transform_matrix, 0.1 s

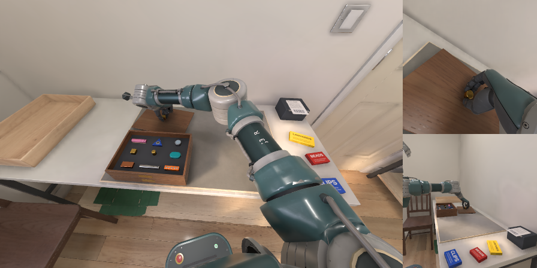R 695 39 36, -1 0 -100, 87 -50 0, 13, tips 15 32 124, 24 61 125, 6 60 125, -10 40 61, -21 39 55. Base. Head -14 49. Camera 130 -21 516, 63 -16 -76, -25 -97 0
matrix: 0.498 0.867 -0.006 0.695 0.867 -0.498 -0.004 0.039 -0.007 -0.003 -1.000 0.036; gripper: 0.013; thumb: 0.015 0.032 0.124; index: 0.024 0.061 0.125; middle: 0.006 0.060 0.125; ring: -0.010 0.040 0.061; little: -0.021 0.039 0.055
base: 0.000 0.000 0.000
head: -0.251 0.853

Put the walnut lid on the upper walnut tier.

matrix: 0.497 0.868 -0.006 0.695 0.868 -0.497 -0.006 0.039 -0.008 -0.003 -1.000 0.036; gripper: 0.000; thumb: 0.016 0.046 0.120; index: 0.022 0.053 0.123; middle: 0.006 0.053 0.122; ring: -0.010 0.040 0.058; little: -0.021 0.039 0.053
head: -0.249 0.853
